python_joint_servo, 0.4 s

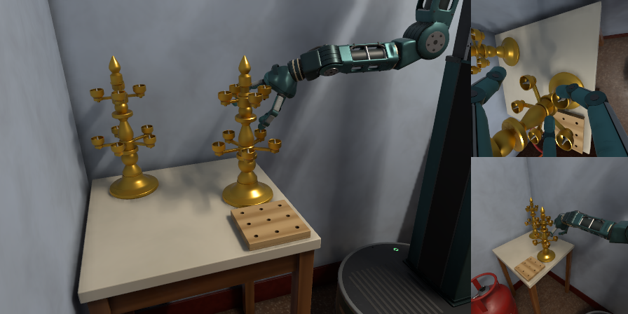R joints 9 2 87 -49 -26 -119, 550 -128 928, 52 -18 -84, -67 53 -52, 80, tips 0 -77 153, 17 10 153, -41 24 153. Torso joints 828. Base. Camera 893 815 1252, -25 -88 -41, -96 29 -3
arm.servo_j([0.163, 0.033, 1.525, -0.852, -0.461, -2.069])
arm.gripper.move(0.080)
arm.move_thumb(0.000, -0.077, 0.153)
arm.move_index(0.017, 0.010, 0.153)
arm.move_middle(-0.041, 0.024, 0.153)
torso.move(0.828)
base.move(0.000, 0.000, 0.000)

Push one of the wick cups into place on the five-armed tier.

arm.servo_j([0.159, 0.053, 1.427, -0.981, -0.429, -1.924])
arm.gripper.move(0.082)
arm.move_thumb(0.000, -0.080, 0.152)
arm.move_index(0.017, 0.010, 0.152)
arm.move_middle(-0.042, 0.024, 0.153)
